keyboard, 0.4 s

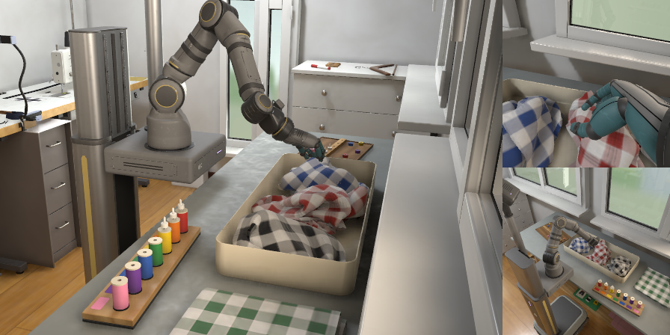R 176 419 1324, 32 81 50, 86 -2 -51, 16, tips 13 20 104, 13 59 106, 5 36 62. Base. Camera 580, 1 32 95, 100 -2 0

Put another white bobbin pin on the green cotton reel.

> d38 f1 w89 q8
